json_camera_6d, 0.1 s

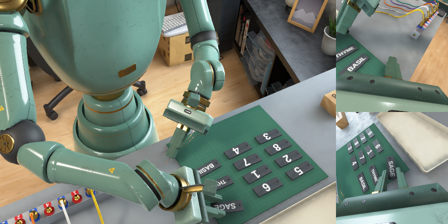R 106 203 775, 69 34 64, 13 81 -58, 24. L 10 100 879, -42 91 -4, -86 -38 35, 0. Camera 744, 0 -68 -74
{"right": {"position": [0.106, 0.203, 0.775], "rotation": [0.712, -0.481, -0.512, 0.131, 0.807, -0.575], "gripper": 0.024}, "left": {"position": [0.010, 0.100, 0.879], "rotation": [-0.298, -0.181, -0.937, -0.858, -0.380, 0.346], "gripper": 0.000}}

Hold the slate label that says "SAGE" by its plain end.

{"right": {"position": [0.098, 0.191, 0.773], "rotation": [0.709, -0.347, -0.613, 0.018, 0.879, -0.477], "gripper": 0.000}, "left": {"position": [0.011, 0.092, 0.870], "rotation": [-0.299, -0.180, -0.937, -0.857, -0.382, 0.346], "gripper": 0.000}}
